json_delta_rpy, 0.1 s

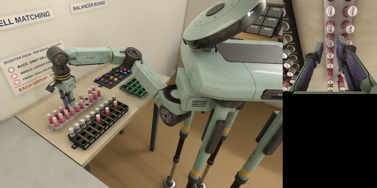R 728 -58 96, -1 0 -100, 84 -53 -1, 27. Base. Camera 390 609 668, -1 -80 -60, -100 -2 4

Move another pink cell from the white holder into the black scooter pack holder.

{"arm": {"position": {"x": 0.4, "y": 0.1, "z": -11.0}}}
